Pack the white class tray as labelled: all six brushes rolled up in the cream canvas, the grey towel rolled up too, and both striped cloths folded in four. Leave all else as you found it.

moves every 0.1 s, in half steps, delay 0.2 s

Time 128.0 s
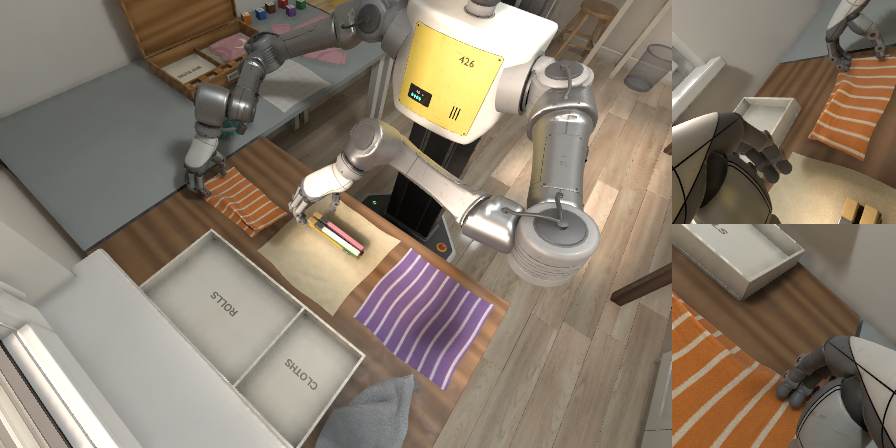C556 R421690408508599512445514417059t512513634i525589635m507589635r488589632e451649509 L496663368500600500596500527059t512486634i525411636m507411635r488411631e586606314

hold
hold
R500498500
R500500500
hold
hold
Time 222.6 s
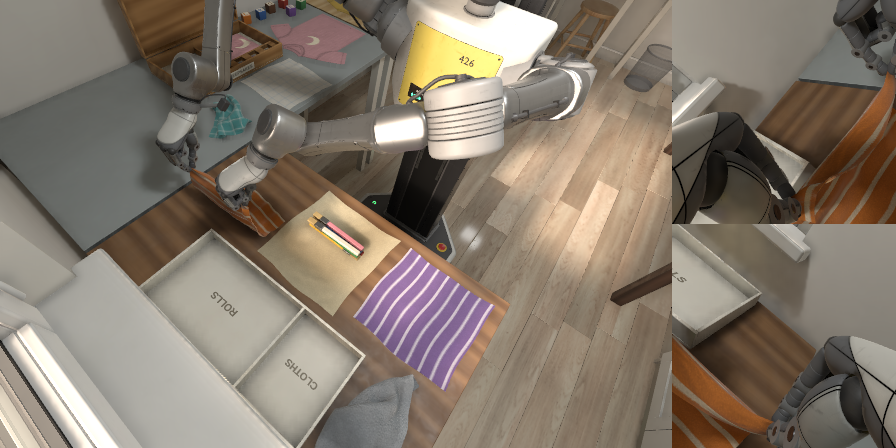C556 R411669403500600500444500417000t518544633i518557635m507548568r488547560e450564490 L451664370500600500590500543000t518456633i518441634m507452568r489454560e548576345

Rt502519492 Lt502483493
Rt502519492 Lt502483493
Rt502519492 Lt502483493
Rt502519492 Lt502483493
Rt502519492 Lt502483493
Rt502519492 Lt502483493
Rt502519492 Lt502483493
Rt502519492 Lt502483493
Rt502519492 Lt502483493
Rt502519492 Lt502483493
Rt502519492 Lt502483493
Rt502519492 Lt502483493
Rt502519492 Lt502483493
R508500502503500499500t502519492 L506502502501500498500t502483493
R513504506506502496500t502519492 L510506503502498492500t502483493
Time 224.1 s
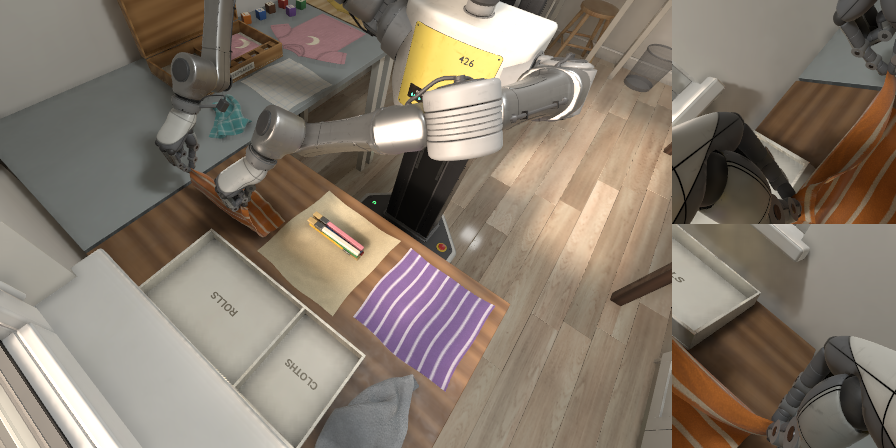C556 R411669403500600500443500418000t518544633i518557635m507548568r488547560e450564490 L450664370500600500590500543000t518456633i518441634m507452568r489454560e548576345

R517506507508502494500t502519492 L513510504505496491500t502483493
R520508509510502495500t502519492 L515510505506494489500t502483493
R520508509511504493500t502519492 L517514506506494489500t502483493
R518510508511504493500t502519492e508486463 L515514507506496489500t502483493
R518512510511504493500t502519492e502498475 L517518507506496489500t502483493
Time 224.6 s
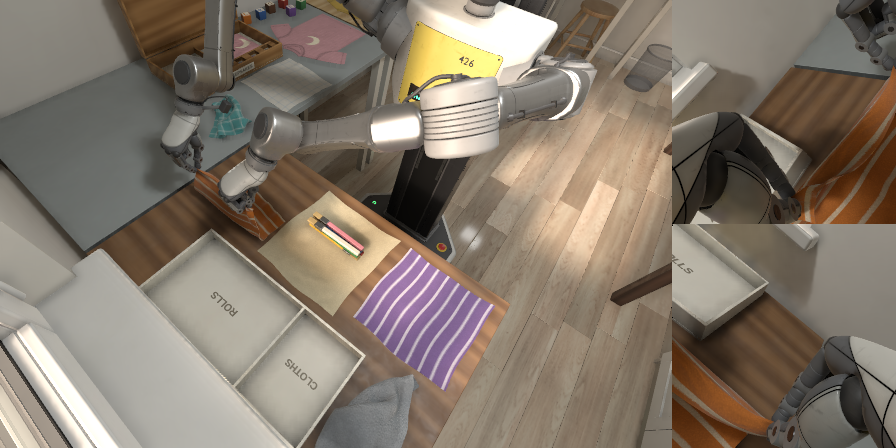C556 R415671405506600507442509419000t518544633i518557635m507548568r488547560e452559483 L453667371508600505588491546000t518456633i518441634m507452568r489454560e547576346

R522514511513504494500t502519493e499504483 L516520509506496487500t502483493
R523518514513504492500t502519493e497508484 L518522510506496487500t502483493
R523520514513504492500t502518492e495512484 L520524511506494487500t502483493
R524520512513504492500t502518492e495512484 L520526511506494487500t502483493
R524520512511504491500t501518492e495514484 L520528511508496488500t502483493
